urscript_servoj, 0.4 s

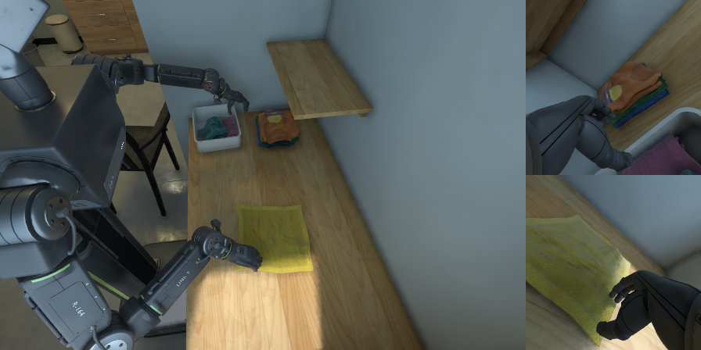R joints 3 32 -41 114 -4 -72 57, 417 -156 38, 0 0 -100, 99 -12 0, 40, tips 13 13 105, 18 66 105, 3 65 105, -11 66 102, -23 68 92. L joints -19 63 7 100 44 -47 21, 442 501 125, 1 9 -100, -99 -15 -3, 56, tips 13 -5 104, 17 -74 105, 3 -74 105, -10 -74 102, -23 -76 91. Torso joints 811. Base. Camera 417 -461 864, 9 62 -78, 99 -13 2
servoj([0.0543, 0.5644, -0.7101, 1.9853, -0.0759, -1.2541, 0.9965]) # right
rq_move(128) # right
set_thumb([0.013, 0.013, 0.105]) # right
set_index([0.018, 0.066, 0.105]) # right
set_middle([0.003, 0.065, 0.105]) # right
set_ring([-0.011, 0.066, 0.102]) # right
set_little([-0.023, 0.068, 0.092]) # right
servoj([-0.3318, 1.1016, 0.1259, 1.7486, 0.7743, -0.8124, 0.3715]) # left
rq_move(78) # left
set_thumb([0.013, -0.005, 0.104]) # left
set_index([0.017, -0.074, 0.105]) # left
set_middle([0.003, -0.074, 0.105]) # left
set_ring([-0.010, -0.074, 0.102]) # left
set_little([-0.023, -0.076, 0.091]) # left
set_torso([0.811])
set_base([0.000, 0.000, 0.0000])

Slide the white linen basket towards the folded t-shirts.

servoj([0.0547, 0.5639, -0.7103, 1.9844, -0.0763, -1.2539, 0.9965]) # right
rq_move(127) # right
set_index([0.018, 0.065, 0.105]) # right
set_middle([0.003, 0.066, 0.105]) # right
set_little([-0.023, 0.068, 0.091]) # right
servoj([-0.3319, 0.9826, 0.2731, 1.7141, 0.9799, -0.9033, 0.0509]) # left
set_ring([-0.011, -0.074, 0.102]) # left
set_little([-0.023, -0.076, 0.092]) # left
set_base([0.000, 0.000, 0.0001])
